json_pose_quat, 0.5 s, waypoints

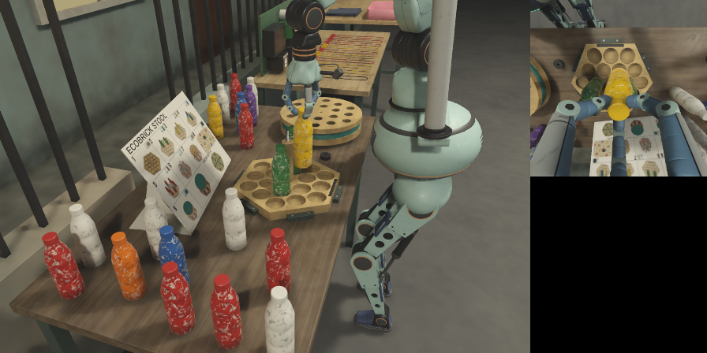R 262 272 288, 0 -1 -100, 51 86 -1, 24, tips 0 -20 145, 17 10 145, -17 10 145. Base. Camera 12 1261 724, 30 -79 -54, -94 -33 -4
{"arm": {"position": [0.262, 0.272, 0.288], "rotation": [0.002, 0.263, 0.965, -0.004], "gripper": 0.024, "thumb": [0.000, -0.020, 0.145], "index": [0.017, 0.010, 0.145], "middle": [-0.017, 0.010, 0.145]}, "base": [0.000, 0.000, 0.000]}

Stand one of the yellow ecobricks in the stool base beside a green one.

{"arm": {"position": [0.261, 0.272, 0.203], "rotation": [0.003, 0.262, 0.965, -0.002], "gripper": 0.009, "thumb": [0.000, -0.006, 0.139], "index": [0.000, 0.000, 0.135], "middle": [0.001, 0.000, 0.135]}}
